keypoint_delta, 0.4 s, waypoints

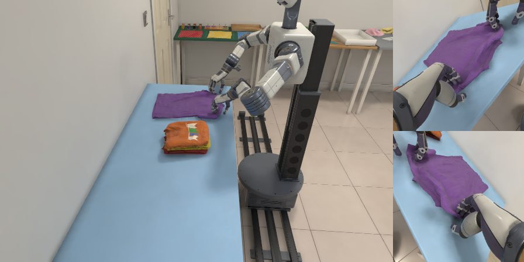R 138 794 1674, -4 100 -8, -90 -7 -44, 31, tips 15 24 124, 21 70 125, 4 70 125, -13 71 121, -27 73 109. L 144 794 1420, -4 100 8, 90 7 -43, 31, tips 15 -24 124, 21 -70 125, 4 -70 125, -12 -71 121, -28 -73 109. Base. Camera 816, 0 55 84, 100 -1 0

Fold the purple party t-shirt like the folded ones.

R498470500515498508508503502t500500500i500501500m500501500r500502500l500501500 L497470501516498490508504495t500501500i500500500m500498500r500500500l500500500
